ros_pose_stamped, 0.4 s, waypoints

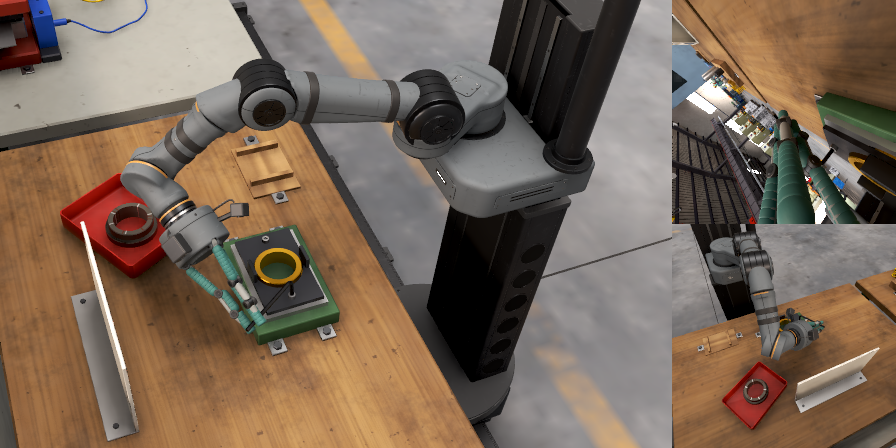R 564 255 92, -33 82 -46, 25 -39 -89, 12. Base. Camera 820 1041 1209, -30 -61 -73, -92 38 6
pose: {position: {x: 0.5636, y: 0.2552, z: 0.0917}, orientation: {x: -0.831, y: -0.198, z: 0.079, w: 0.514}}
gripper: {position: 0.0116}
base: {forward: 0.0000, left: 0.0000, turn_left: 0.000}

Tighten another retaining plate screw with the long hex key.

pose: {position: {x: 0.5683, y: 0.2457, z: 0.0903}, orientation: {x: -0.839, y: -0.164, z: 0.057, w: 0.515}}
gripper: {position: 0.0000}
base: {forward: 0.0000, left: -0.0007, turn_left: 0.000}
